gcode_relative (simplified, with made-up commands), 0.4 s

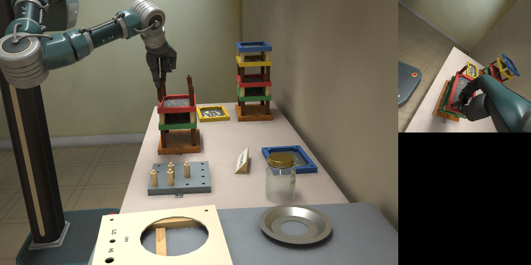R 376 -212 226, 0 0 -100, 25 97 0, 7, tips 15 35 124, 23 56 125, 7 58 125, -10 43 56, -22 41 51. Base. Camera 414 -1372 469, 6 94 -33, 100 -8 -4

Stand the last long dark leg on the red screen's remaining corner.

G91 G1 X0.4 Y3.7 Z-12.2 A0.0 B0.0 C0.0 S0.0
